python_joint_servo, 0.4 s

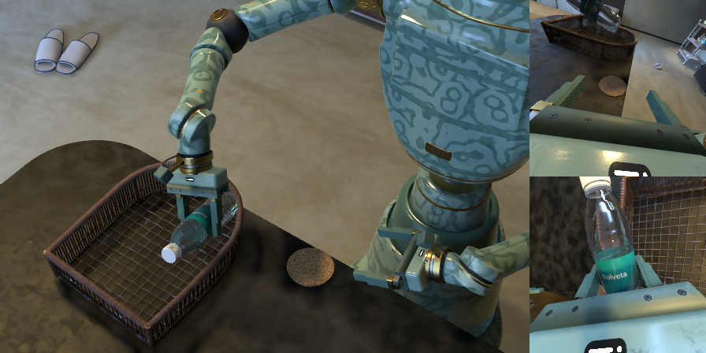R joints 61 51 -57 87 -127 76 -3, 587 -285 917, 35 32 -88, 22 -94 -26, 59. L joints 14 14 -21 100 101 -78 134, 422 5 876, 12 -94 -32, -99 -13 0, 110. Torso joints 334. Camera 1366 423 2164, -56 -40 -73, -58 82 -1
right.servo_j([1.067, 0.888, -0.993, 1.519, -2.210, 1.332, -0.059])
right.gripper.move(0.059)
left.servo_j([0.243, 0.236, -0.359, 1.746, 1.769, -1.369, 2.341])
left.gripper.move(0.110)
torso.move(0.334)

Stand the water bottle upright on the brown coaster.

right.servo_j([0.696, 1.035, -0.787, 1.950, -2.291, 0.809, 0.212])
right.gripper.move(0.054)
left.servo_j([0.243, 0.236, -0.359, 1.747, 1.767, -1.369, 2.342])
